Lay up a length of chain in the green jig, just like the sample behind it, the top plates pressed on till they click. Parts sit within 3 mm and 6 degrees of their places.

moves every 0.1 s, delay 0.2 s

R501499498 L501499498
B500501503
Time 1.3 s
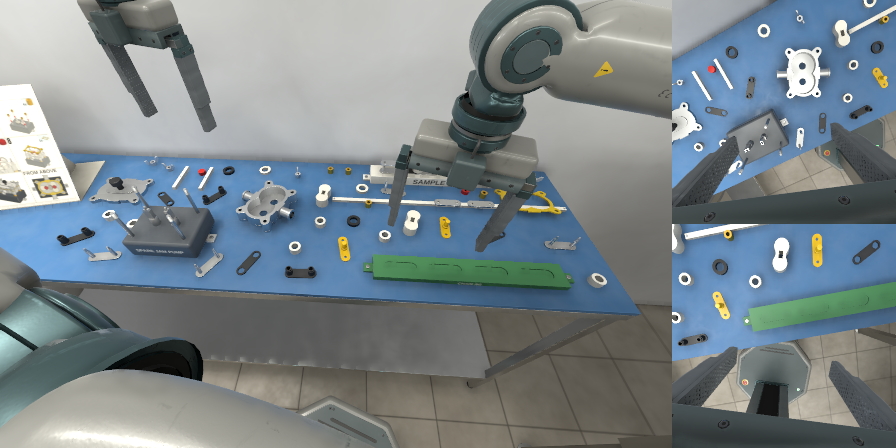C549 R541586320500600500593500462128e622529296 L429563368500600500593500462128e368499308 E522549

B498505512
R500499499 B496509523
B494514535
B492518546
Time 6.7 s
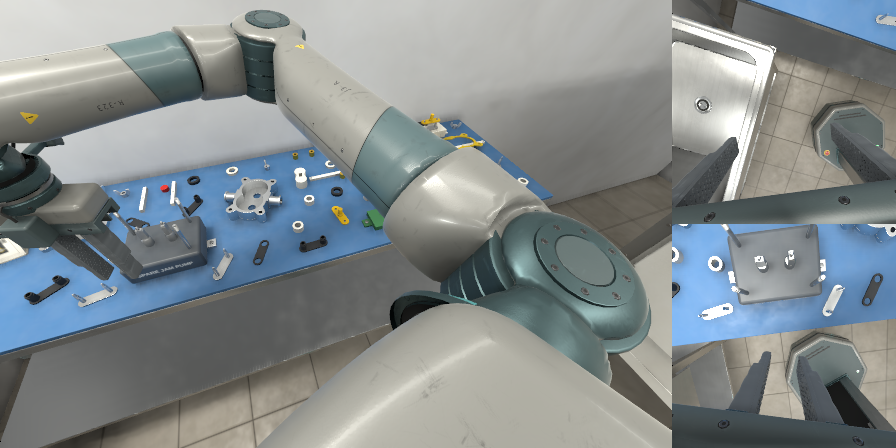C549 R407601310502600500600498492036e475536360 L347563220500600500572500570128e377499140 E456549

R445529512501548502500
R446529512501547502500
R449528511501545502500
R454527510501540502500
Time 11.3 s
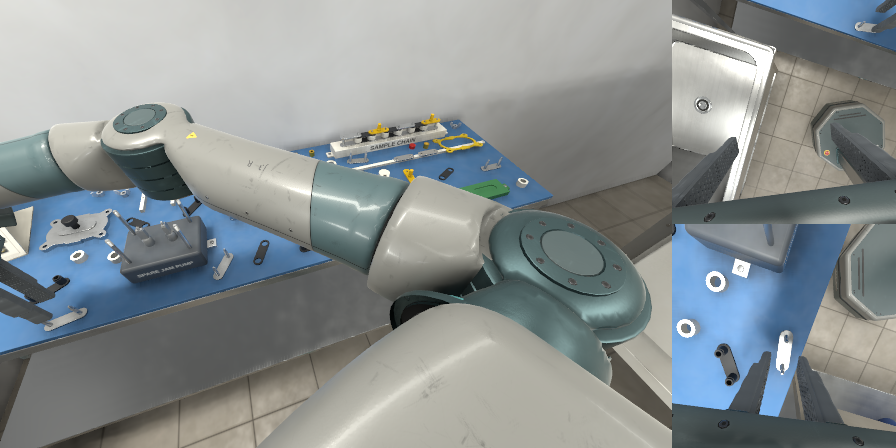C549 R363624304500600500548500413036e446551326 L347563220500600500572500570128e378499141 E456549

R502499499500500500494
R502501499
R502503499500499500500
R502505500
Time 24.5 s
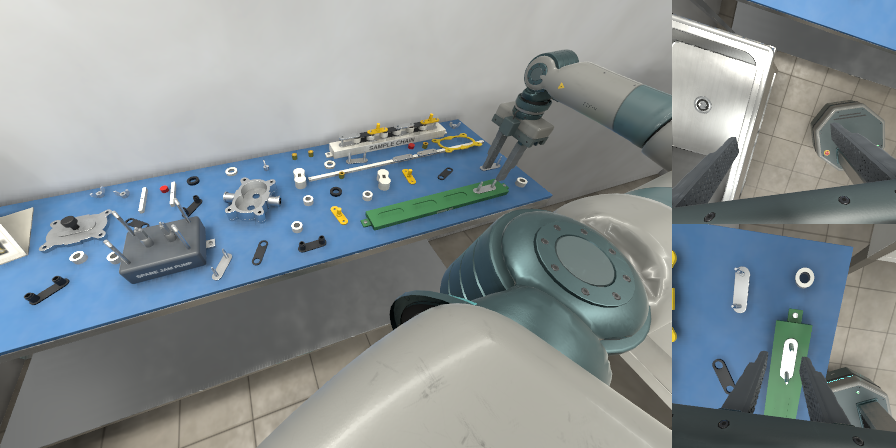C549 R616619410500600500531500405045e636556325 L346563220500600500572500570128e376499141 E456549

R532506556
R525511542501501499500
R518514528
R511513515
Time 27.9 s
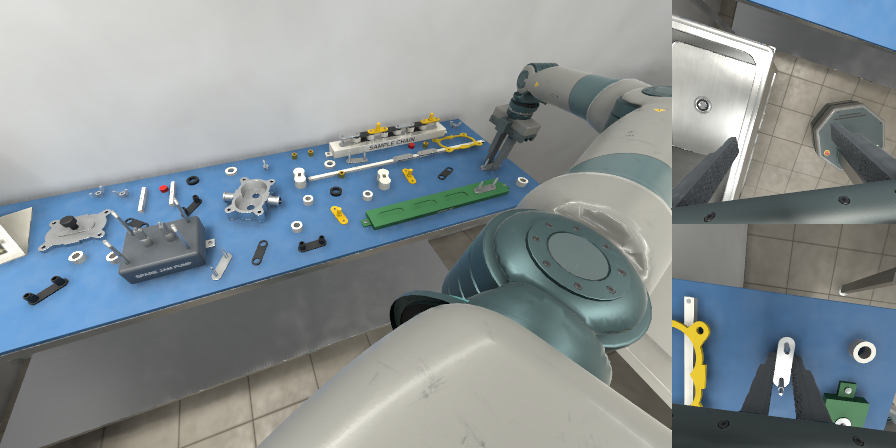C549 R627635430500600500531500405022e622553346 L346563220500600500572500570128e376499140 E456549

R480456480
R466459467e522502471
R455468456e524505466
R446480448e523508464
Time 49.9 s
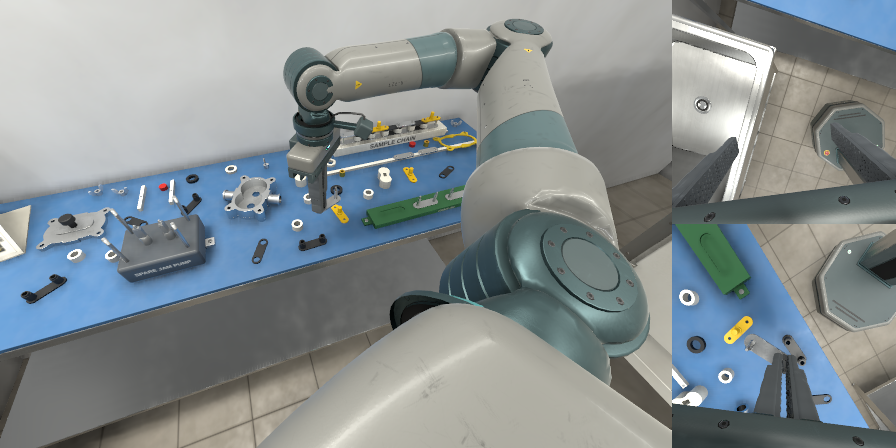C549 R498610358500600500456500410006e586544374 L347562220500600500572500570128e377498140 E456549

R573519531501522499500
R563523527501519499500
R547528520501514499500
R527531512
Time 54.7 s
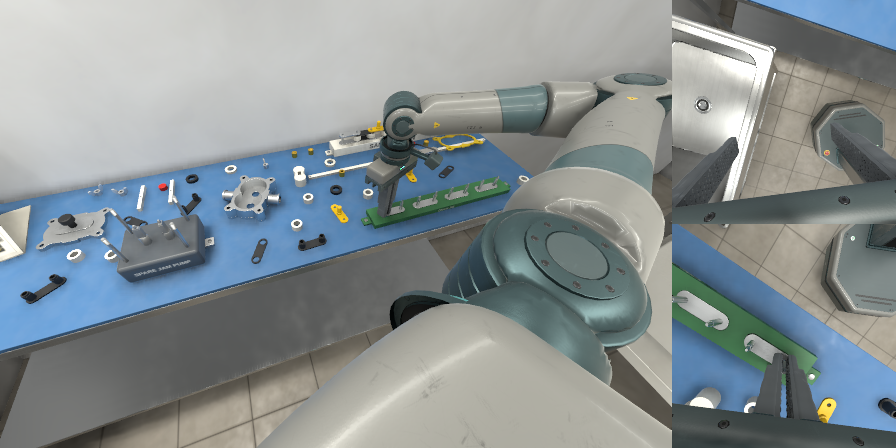C549 R533631373501600500428500431006e614552354 L346562220500600500572500570128e377498141 E456549

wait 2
R501498499
R500495499
R500487499
R500475499
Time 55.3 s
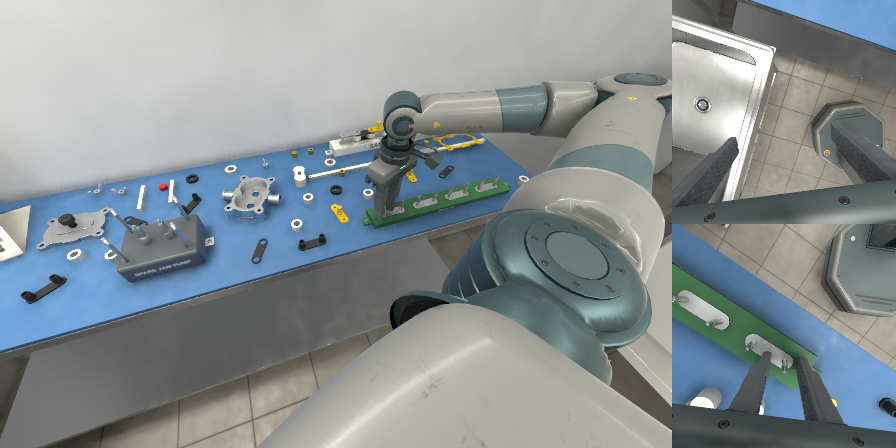C549 R533630373501600500428500431036e614552354 L346562220500600500572500570128e377498141 E456549

R495466496500496500500
R485463491500489500500
R471469484500479500500
R456481478500468500500
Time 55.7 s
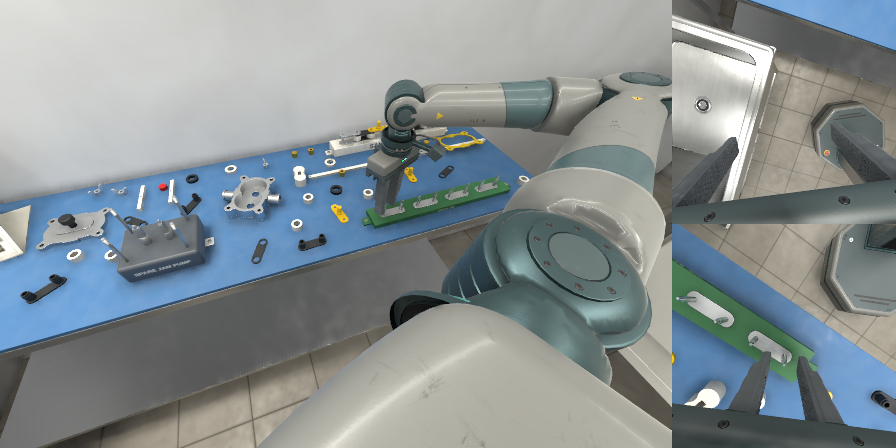C549 R532622373500600500429500429036e614551355 L346561220500600500572500570128e377498141 E456549

R445491473500461500500
R440497471499457500500
R439499469499456500500e434490540 Le500499501
R440499469499456500500e430489536
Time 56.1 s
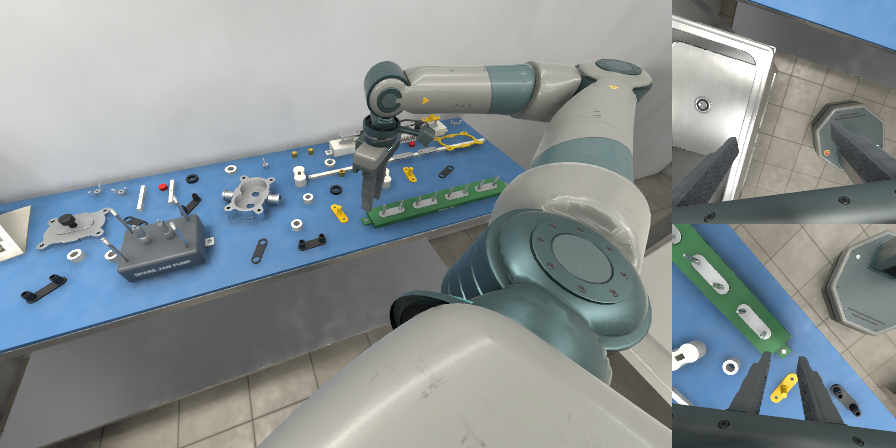C549 R517616366501600501459501409036e599549367 L346562220500600500572500570128e377498141 E456549

R443501471500458501500
R448505473500462501500
R457509478500468501500
R469514484499476500500
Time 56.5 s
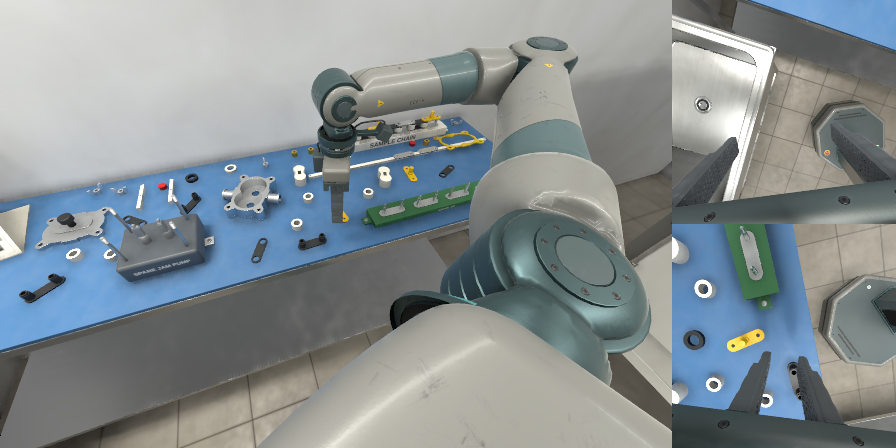C549 R497615356501600500508500400036e577544378 L346560220500600500572500570128e378497141 E456549

R481515490499485501500
R491513495
hold
R500503499
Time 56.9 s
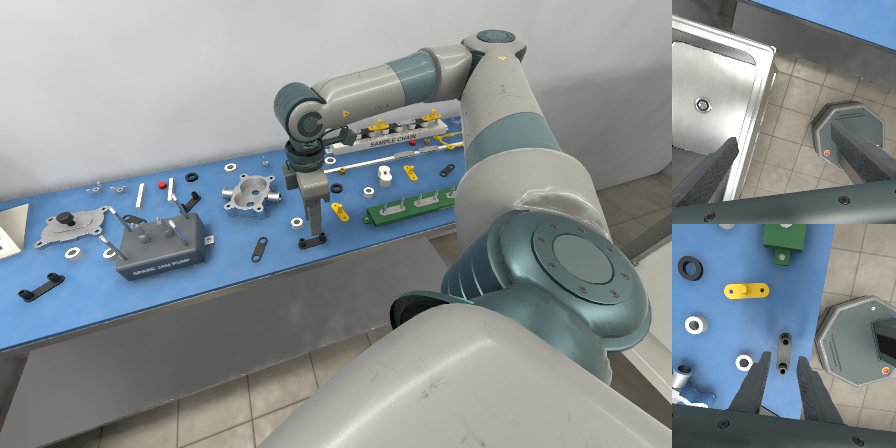C549 R487620351501600500534500406036e566546381 L347560220500600500572500570128e378497141 E456549

hold
hold
hold
R501504500
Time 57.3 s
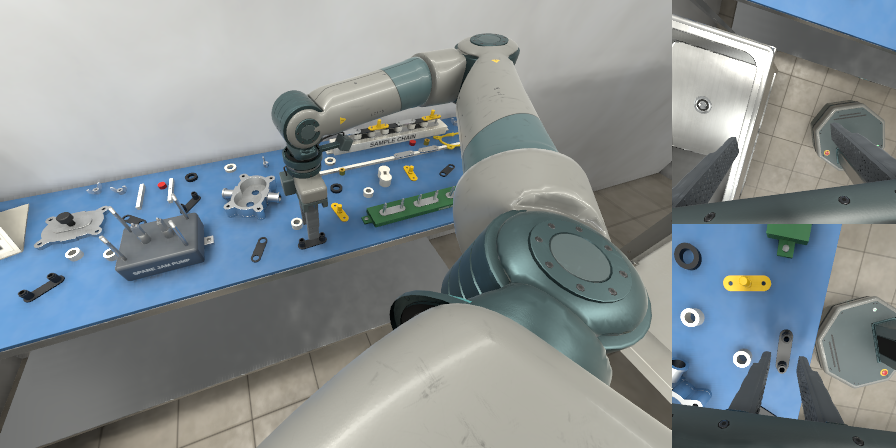C549 R486621351500600500535500406036e565546381 L347560220500600500572500570128e378497141 E456549

R502510500501499500500
R502518499
R502523499
R502525499
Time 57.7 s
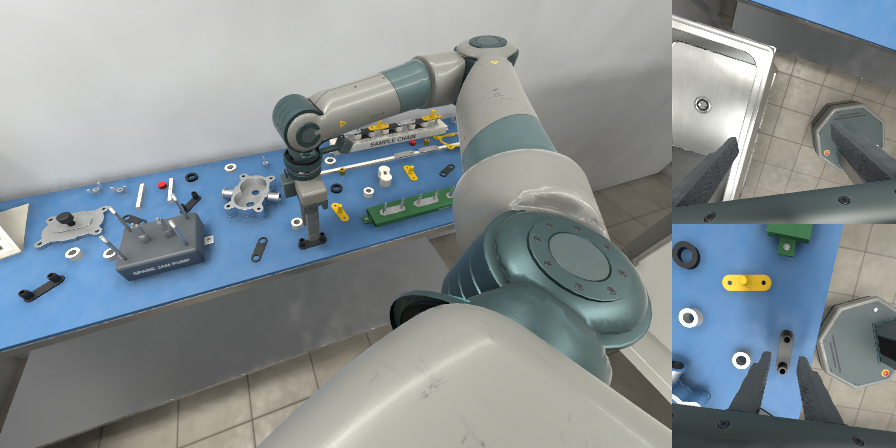C549 R486625351500600500536500407036e565548381 L347560220500600500572500570128e378497141 E456549

R502523500
R501518499
R501512500
hold
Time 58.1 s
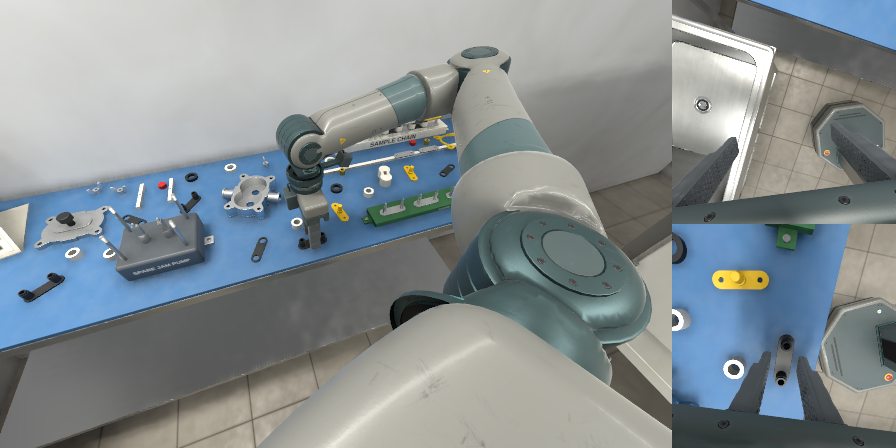C549 R487632351500600500536500407036e565552381 L347560220500600500572500570128e378497141 E456549

R501502500500500500500
hold
hold
R501500499500500500463
hold
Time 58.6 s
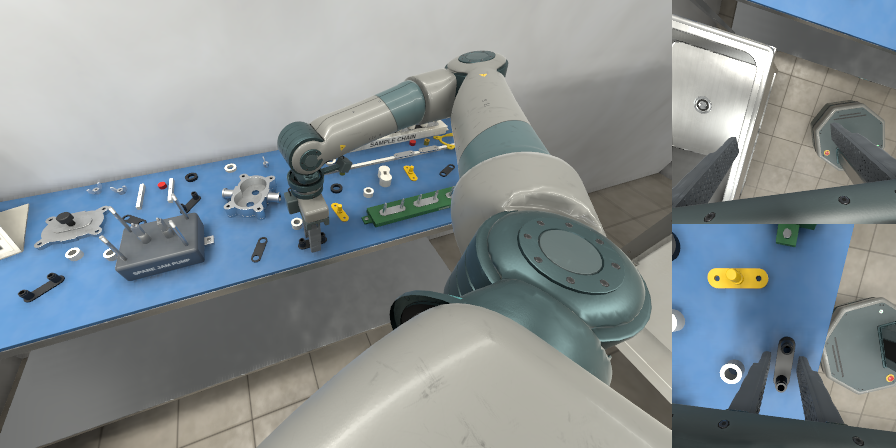C549 R487634351500600500536500407036e565553381 L347560220500600500572500570128e378497141 E456549

hold
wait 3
R501499500
R500496500
R501491500
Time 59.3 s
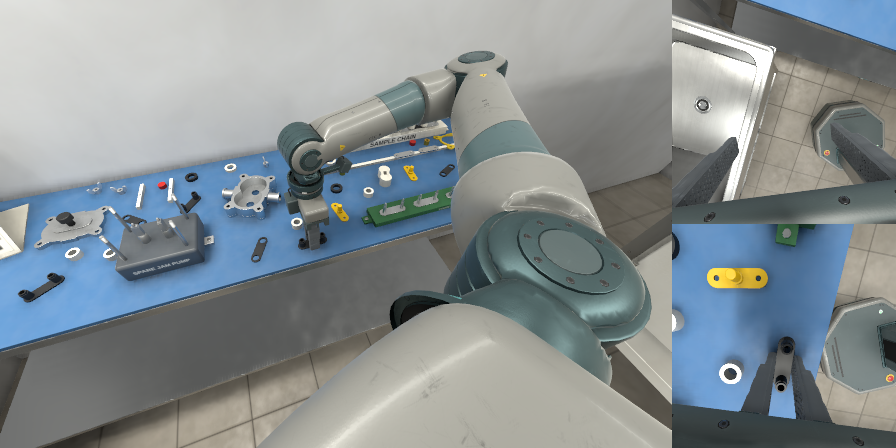C549 R487634351500600500536500407021e565553381 L347560220500600500572500570128e378497141 E456549

R502479500
R505468501
R518459506e525480494
R535456513e545482487
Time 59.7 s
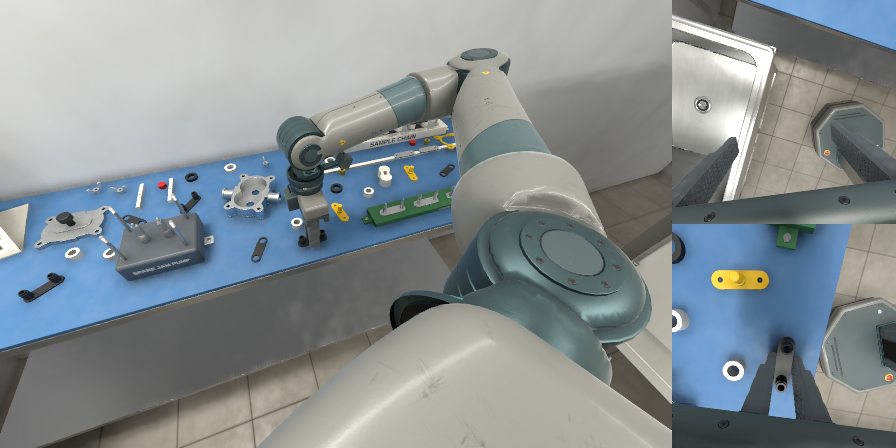C549 R487627351500600500536500407021e566551381 L347560220500600500572500570128e378497141 E456549

R553464520e564487477
R567476525e577497468
R574488528
R577494530500501499500
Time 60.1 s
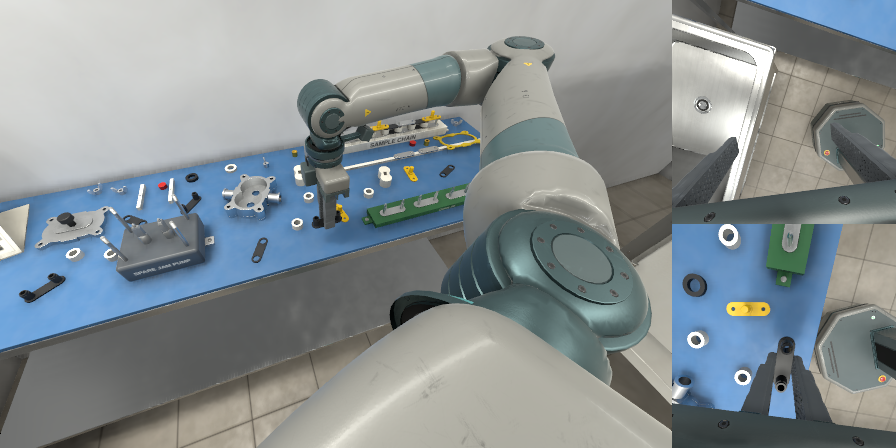C549 R501616357500600500536500407021e585545374 L347560220500600500572500570128e378497141 E456549

R579498530
R579499530500501499500
R579499530
R579499530500501499500
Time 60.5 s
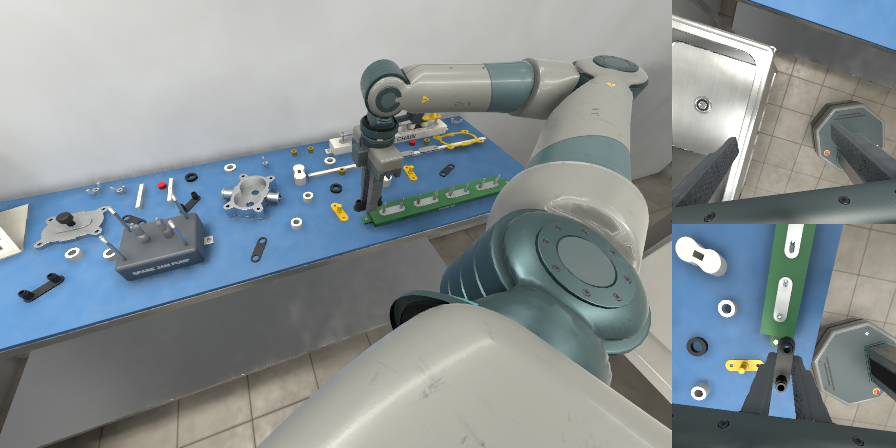C549 R530615368500600500535500406021e611550357 L346560220500600500572500570128e377497141 E456549

R579500530501501499500e545513446
R579499530e537513450
R579500530501501499500e531512454
R579499531e526509458
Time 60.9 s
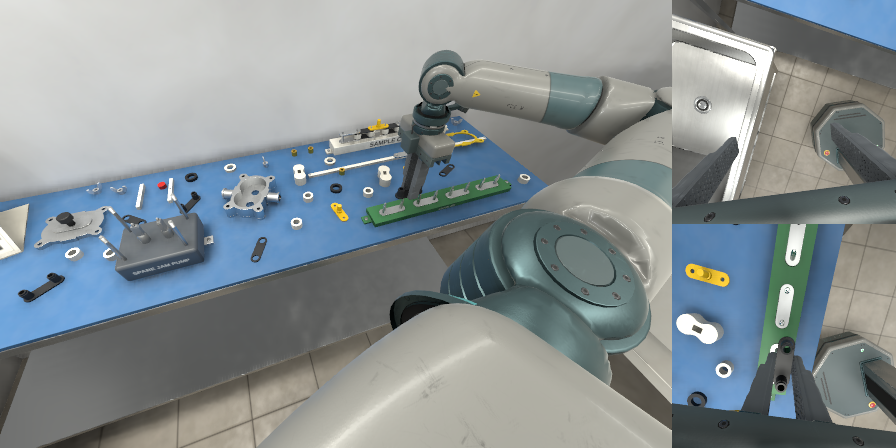C549 R556615379500600500534500406021e628554339 L346560220500600500572500570128e377497141 E456549

R579500531e520506465
R577499530501501499500e514505473
R572499528e510503480
R564500525e507503485
